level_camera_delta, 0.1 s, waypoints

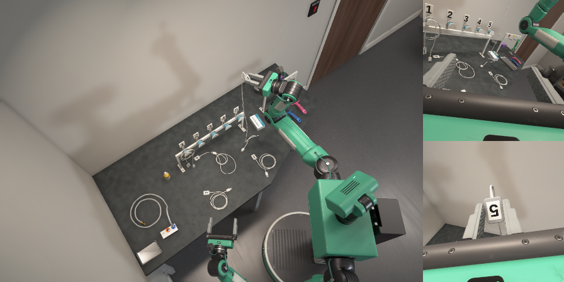R 110 1052 884, -84 15 52, 52 0 85, 27. L -30 1391 311, 13 7 99, 96 -26 -11, 110. Camera 2578, -5 88 47, 100 6 0

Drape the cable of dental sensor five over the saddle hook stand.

R502500501500500502496 L501500500500500500500
